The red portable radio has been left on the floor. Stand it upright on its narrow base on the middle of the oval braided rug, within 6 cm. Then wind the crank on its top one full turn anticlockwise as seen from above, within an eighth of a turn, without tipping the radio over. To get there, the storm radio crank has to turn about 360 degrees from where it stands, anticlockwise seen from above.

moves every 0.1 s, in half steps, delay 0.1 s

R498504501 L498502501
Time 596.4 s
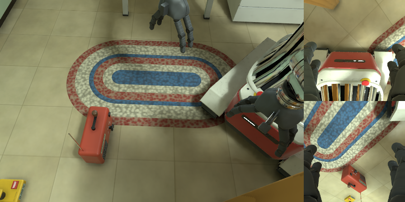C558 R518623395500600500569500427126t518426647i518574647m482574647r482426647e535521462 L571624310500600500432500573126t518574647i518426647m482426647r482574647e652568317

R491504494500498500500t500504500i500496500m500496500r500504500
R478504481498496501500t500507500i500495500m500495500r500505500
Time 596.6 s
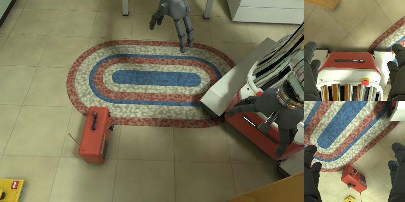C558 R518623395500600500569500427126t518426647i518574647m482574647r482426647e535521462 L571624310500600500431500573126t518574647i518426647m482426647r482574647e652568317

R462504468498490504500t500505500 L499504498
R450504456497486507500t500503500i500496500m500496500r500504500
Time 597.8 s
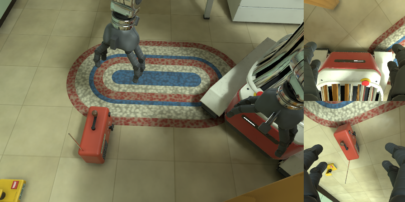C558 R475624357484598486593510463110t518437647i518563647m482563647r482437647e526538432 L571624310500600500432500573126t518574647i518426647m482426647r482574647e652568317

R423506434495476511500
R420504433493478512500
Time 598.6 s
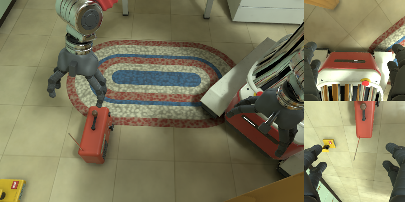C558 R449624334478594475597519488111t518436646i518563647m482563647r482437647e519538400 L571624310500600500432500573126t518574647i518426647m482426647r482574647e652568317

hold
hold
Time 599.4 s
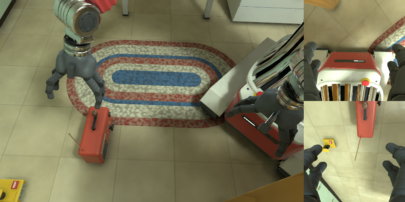C558 R449625334478594475597520488111t518436646i518563647m482563647r482437647e519538398 L571624310500600500432500573126t518574647i518426647m482426647r482574647e652568317

hold
hold
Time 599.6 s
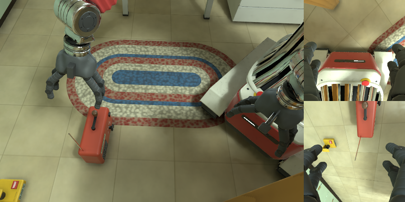C558 R449625334478594475597520488111t518436646i518563647m482563647r482437647e519538398 L571624310500600500432500573126t518574647i518426647m482426647r482574647e652568317

R498512501e501508504 L499508503
R499526503e502524506 L502522503e504518499
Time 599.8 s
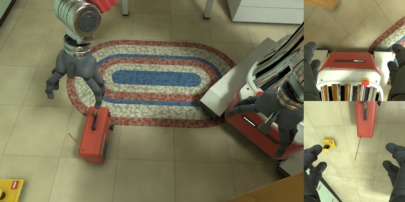C558 R449625334478594475597520488111t518436646i518563647m482563647r482437647e519538398 L571624310500600500432500573126t518574647i518426647m482426647r482574647e652568317

R502542503e499540510 L502536503502500499500e504534499
R501552502e497548509 L501548502e503542498
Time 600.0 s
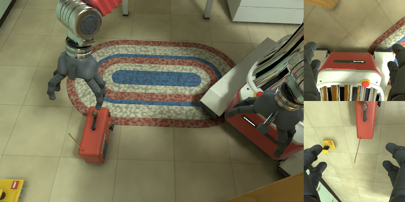C558 R449628334478594475597520488111t518436646i518563647m482563647r482437647e519540398 L571627310500600500432500573126t518574647i518426647m482426647r482574647e652569317

R498560501e496550505 L501556502e503544498
R498554501500500500500e494548506 L501552502499500498500e503544498
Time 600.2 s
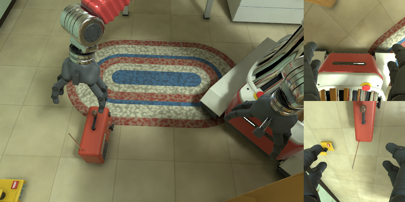C558 R450634335478594475597519488111t518436646i518563647m482563647r482437647e519546399 L571633310500600501432499573126t518574647i518426647m482426647r482574647e652573317

R499546498e493546512 L500544500e503544498
R498544501e492546513 L498542501e503546498
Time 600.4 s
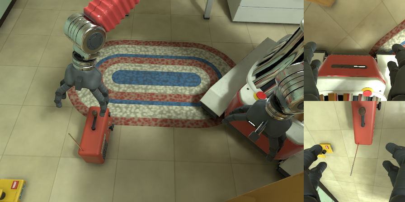C558 R450639335478594475597520488111t518436646i518563647m482563647r482437647e518551399 L572638310501600501432500573126t518574647i518426647m482426647r482574647e652578317

R498544501e492544513 L501542502e506544498
R498544501e493544512 L500544500e506542498
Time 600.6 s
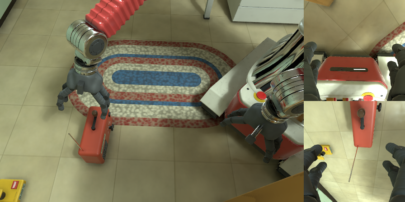C558 R450644335478594475597519488111t518436646i518563647m482563647r482437647e518556400 L572642311501600501432500573126t518574647i518426647m482426647r482574647e652583317

R498542501e493542512 L500540500e503542498
R498542501e492542513 L498538501e503542498
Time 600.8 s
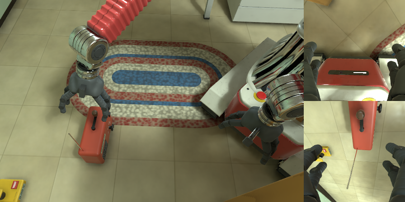C558 R450648335478594475597519488111t518436646i518563647m482563647r482437647e517561401 L572647311501600501432500573126t518574647i518426647m482426647r482574647e652587317

R499542498e492542510 L498542501e503542498
R499542498e491542511 L499542498e503544498
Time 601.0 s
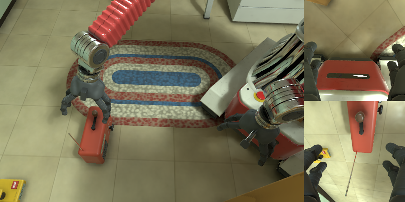C558 R450652335478594475597520488111t518436646i518563647m482563647r482437647e516565403 L572651311501600501432500573126t518574647i518426647m482426647r482574647e652592317

R497540499e491542511 L499540498e503544498
R496538498e491540511 L499540498e503542498
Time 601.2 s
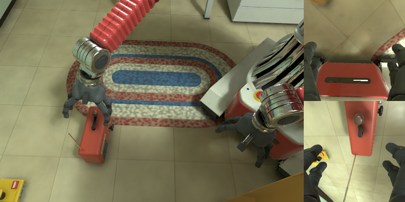C558 R449657335478594475597520488111t518436646i518563647m482563647r482437647e516570403 L572655310501600501432500573126t518574647i518426647m482426647r482574647e652596317

R497532495e489538512 L496536498e503542498
R496522498e488534518 L495524496498500501500e502540496
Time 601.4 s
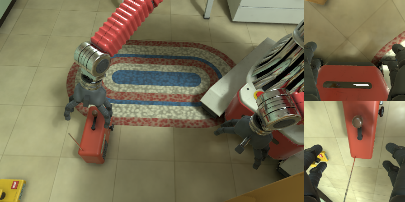C558 R449660334478594475597519488111t518436646i518563647m482563647r482437647e515575404 L572659310501600501432500573126t518574647i518426647m482426647r482574647e652601317

R494512499498500501500e491518515 L496512498e503526498
R496502498
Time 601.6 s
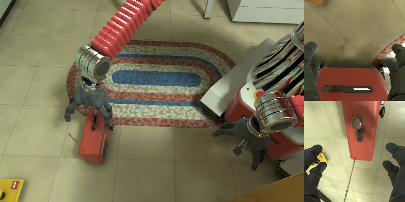C558 R449662334478594475597520488111t518436646i518563647m482563647r482437647e513579406 L571661310501600500431500573126t518574647i518426647m482426647r482574647e652605317

R497498499 L498502501
L498506501500500500500
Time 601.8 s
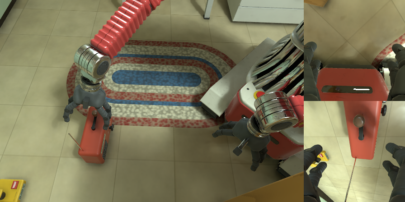C558 R448661334477594475597520488111t518436646i518563647m482563647r482437647e513579407 L571661310500600500432500573126t518574647i518426647m482426647r482574647e652606317

hold
Rt500503500
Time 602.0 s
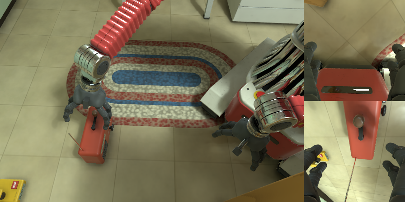C558 R449661334477594475597520488111t518436646i518563647m482563647r482437647e513579407 L571661310500600500432500573126t518574647i518426647m482426647r482574647e652606317

R501516502t500506500i500497499m500497499r500503499
R501530502501498497500t500506500i500496499m500496499r500504499
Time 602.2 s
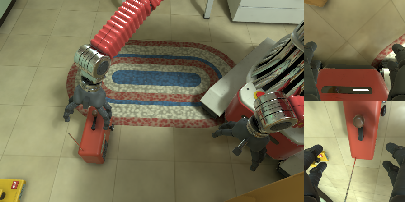C558 R449662334477594475597520488110t518438646i518563647m482563647r482437647e513579407 L571661310500600500431500573126t518574647i518426647m482426647r482574647e652606317

R504546502498498494500i500496500m500496500r500504500
R503556501498498494500i500495500m500495500r500505500
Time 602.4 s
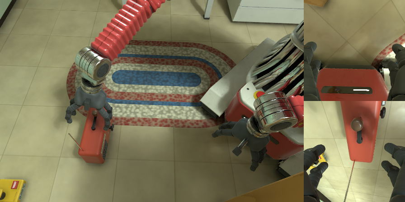C558 R449665334479594475598519488102t518442646i518560646m482560646r482440646e513580405 L571661310500600500431500573126t518574647i518426647m482426647r482574647e652606317

R504570502498500494500t500501500i500494500m500494500r500506500
R503574501499500496500t500502500
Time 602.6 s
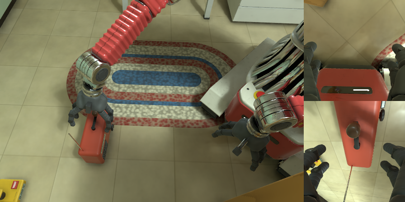C558 R449671334481595474598516489099t518443646i518557647m482557647r482443647e514581402 L571661310500600500431500573126t518574647i518426647m482426647r482574647e652606317

R501572502t500502500i500495500m500495500r500505500
R499562498t500503500i500494500m500494500r500506500
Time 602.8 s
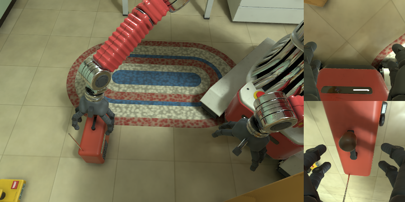C558 R450679334483595474598515489094t518444646i518554646m482554646r482446646e515583396 L571661310500600500432500573126t518574647i518426647m482426647r482574647e652606317

R498550501t500503500i500494500m500494500r500506500
R498536501t500504500i500494500m500494500r500506500
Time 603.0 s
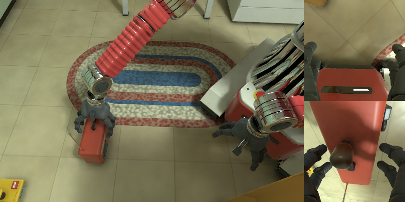C558 R450685334483595473598515489089t518446646i518551646m482551646r482449646e516584389 L571661310500600500432500573126t518574647i518426647m482426647r482574647e652606317

R498524501t500504500i500494500m500494500r500501500
Rt500504500i500494500m500494500
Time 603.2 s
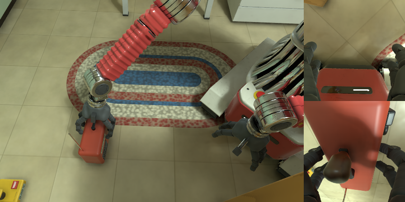C558 R450688334483595474598515489084t518448646i518547646m482547646r482450646e516584385 L571661310500600500432500573126t518574647i518426647m482426647r482574647e652606317

Rt500499500i500494500m500494500
Rt500501500i500497500m500497500r500503500
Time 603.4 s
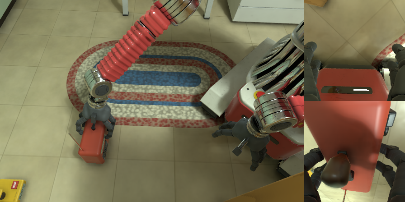C558 R450688334483595474598515489080t518449646i518545646m482545646r482449646e517584383 L571661310500600500432500573126t518574647i518426647m482426647r482574647e652606317

Rt500518499i500476497m500476497r500526498
R497506499t500534496i500458489m500458489r500546491
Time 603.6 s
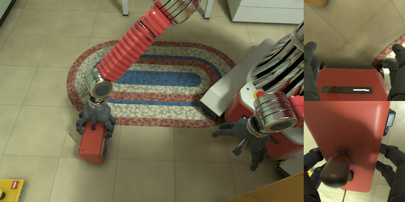C558 R450688334483595474598515489080t518448646i518544646m482544646r482450646e517584383 L571661310500600500432500573126t518574647i518426647m482426647r482574647e652606317

Rt500542491i500446480m500447480r500557482
Rt500539492m500446480
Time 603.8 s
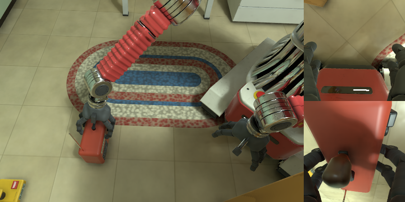C558 R450688334483595474598514489075t518452646i518543646m482543646r482453646e516584383 L571661310500600500432500573126t518574647i518426647m482426647r482574647e652606317

Ri500446479m500446479
Ri500445479r500554483
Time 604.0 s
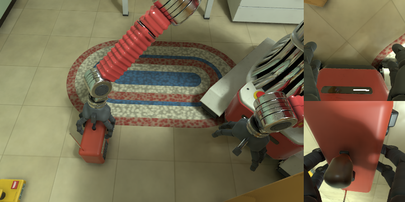C558 R450688334483595474598514489075t518453646i518543646m482543646r482454646e516584383 L571661310500600500432500573126t518574647i518426647m482426647r482574647e652606317

hold
R496502498
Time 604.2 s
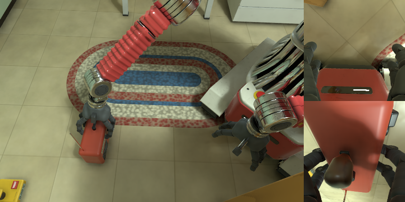C558 R450688334483595474598514489075t518453646i518543646m482543646r482453646e516584383 L571661310500600500432500573126t518574647i518426647m482426647r482574647e652606317

R496494498
R493478497
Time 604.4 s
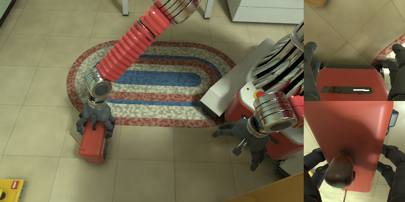C558 R450688334483595474598514489074t519453646i518543646m482543646r482454646e516584383 L571661310500600500432500573126t518574647i518426647m482426647r482574647e652606317

R492458498499500503500
R493448497
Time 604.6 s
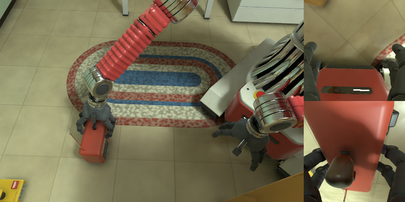C558 R450686334483595474598514489074t519454646i518544646m482543646r482454646e516584386 L571661310500600500432500573126t518574647i518426647m482426647r482574647e652606317

R498444501
R498462501500500500500
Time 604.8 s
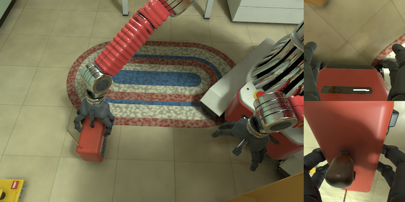C558 R450680334482595474598515489074t519454646i518544646m482543646r482454646e516584392 L571661310500600500432500573126t518574647i518426647m482426647r482574647e652606317

R496480501
hold
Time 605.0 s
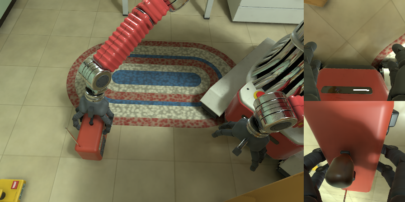C558 R450677334482595474598515489074t519454646i518544646m482543646r482454646e515583397 L571661310500600500432500573126t518574647i518426647m482426647r482574647e652606317

hold
hold
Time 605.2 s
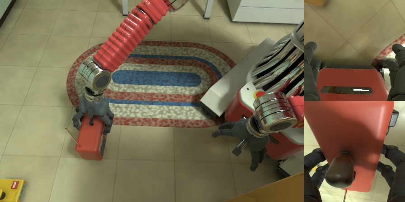C558 R450677334482595474598515489074t519454646i518544646m482543646r482454646e515583397 L571661310500600500431500573126t518574647i518426647m482426647r482574647e652606317

hold
R509494513500502500500
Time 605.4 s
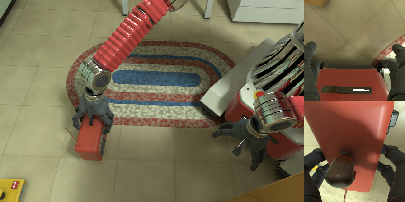C558 R450677334482595474598515489074t519454646i518544646m482543646r482454646e515583397 L571661310500600500431500573126t518574647i518426647m482426647r482574647e652606317

R521492529498506501500
R534492545498510501500
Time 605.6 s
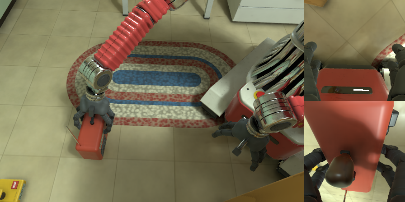C558 R451676336482595475598515488074t519454646i518544646m482543646r482454646e515583398 L571661310500600500432500573126t518574647i518426647m482426647r482574647e652606317

R542492553499514498500
R552492569499518498500
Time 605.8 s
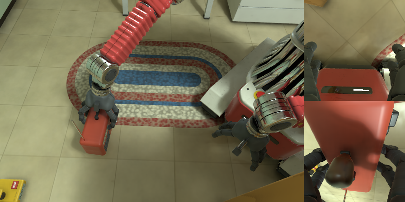C558 R455676341480595475597516483074t519454646i518544646m482543646r482454646e517583406 L571661310500600500432500573126t518574647i518426647m482426647r482574647e652606317

R559492579499520498500
R564494582497522499500
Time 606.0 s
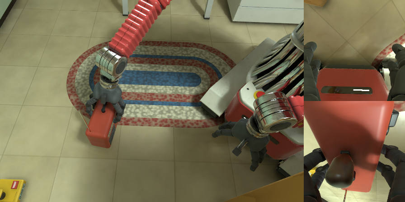C558 R461676349479595476596515476074t519454646i518544646m482543646r482454646e520583415 L571661310500600500432500573126t518574647i518426647m482426647r482574647e652606317

R563494581497522499500
R567496583499522498500
